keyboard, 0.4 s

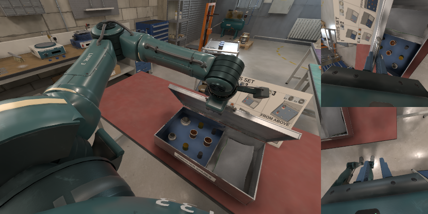R 357 380 -29, 9 98 15, 84 0 -54, 30. L 213 287 358, 38 78 49, -48 62 -62, 10. Base. Head 43 40. Camera 617, 0 64 77, 100 0 0

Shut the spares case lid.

L> a26 f39 s33 k1 j1 x3
